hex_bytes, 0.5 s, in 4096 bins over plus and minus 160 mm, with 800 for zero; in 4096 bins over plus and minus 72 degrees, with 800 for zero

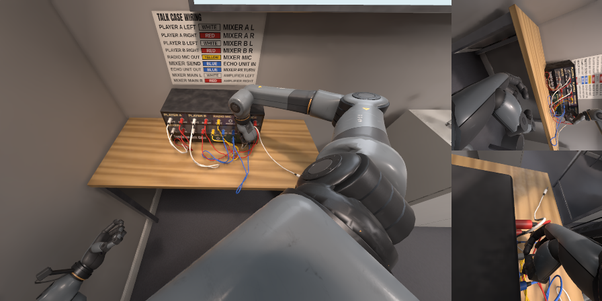R 85 547 510, -27 89 37, 70 45 -56, 0, tips 15 39 107, 24 53 109, 6 45 63, -14 43 56. L -380 618 116, 86 -19 47, 33 -49 -81, 12, tips 17 -26 108, 26 -66 109, 6 -44 75, -13 -40 67. Base. Head -35 52. Camera 1444, 0 79 62, 100 0 0

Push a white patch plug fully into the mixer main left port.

8277EB81480180D814FFF800800800800800800800800800800800800800800800800800800DF0800800800800800800800800800800800800800800800800800
